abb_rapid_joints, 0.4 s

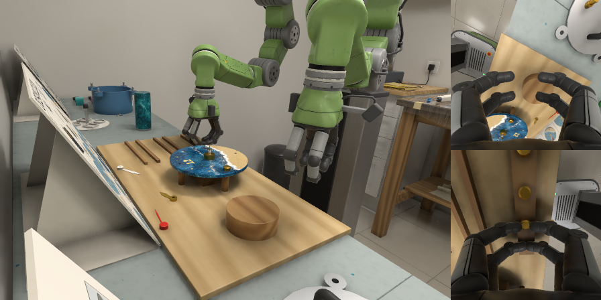R joints -16 -32 58 78 132 132 -31, 391 -107 24, 0 0 -100, -100 2 0, 10, tips 18 -13 130, 18 13 131, -18 6 131, -18 -6 130. L joints 23 -19 77 56 61 -150 -117, 450 352 127, 0 0 -100, 91 41 0, 33, tips 18 25 131, 18 -25 131, -18 -25 130, -18 24 131. Torso joints 724. Base. Camera 851 661 340, -54 -76 -35, -83 56 6
T_ROB_R: MoveAbsJ [-16.1,-31.9,58.4,78.1,131.6,132.3,-31.3], vmax, fine, tool0;
T_ROB_R: g_MoveTo 9.9;
T_ROB_R: Set_thumb [18.4,-12.7,130.3];
T_ROB_R: Set_index [18.4,13.2,130.6];
T_ROB_R: Set_middle [-18.4,5.7,130.6];
T_ROB_R: Set_ring [-18.4,-5.8,130.5];
T_ROB_L: MoveAbsJ [22.6,-19.3,77.0,55.6,61.5,-149.5,-116.7], vmax, fine, tool0;
T_ROB_L: g_MoveTo 33.3;
T_ROB_L: Set_thumb [18.4,24.7,130.7];
T_ROB_L: Set_index [18.4,-24.6,130.9];
T_ROB_L: Set_middle [-18.4,-24.6,130.5];
T_ROB_L: Set_ring [-18.4,24.4,130.6];
Set_torso [723.9];
Set_base [0.0,0.0,0.0];

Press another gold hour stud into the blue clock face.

T_ROB_R: MoveAbsJ [-16.2,-32.6,60.7,78.1,129.9,134.8,-32.9], vmax, fine, tool0;
T_ROB_R: g_MoveTo 0.0;
T_ROB_R: Set_thumb [18.4,-8.7,128.3];
T_ROB_R: Set_index [18.4,5.2,126.6];
T_ROB_R: Set_middle [-18.4,-0.9,127.1];
T_ROB_R: Set_ring [-18.4,0.7,126.9];
T_ROB_L: g_MoveTo 33.0;
T_ROB_L: Set_thumb [18.4,24.9,131.2];
T_ROB_L: Set_index [18.4,-25.0,131.5];
T_ROB_L: Set_middle [-18.4,-25.0,130.8];
T_ROB_L: Set_ring [-18.4,24.8,131.0];
Set_base [-0.1,0.0,0.0];
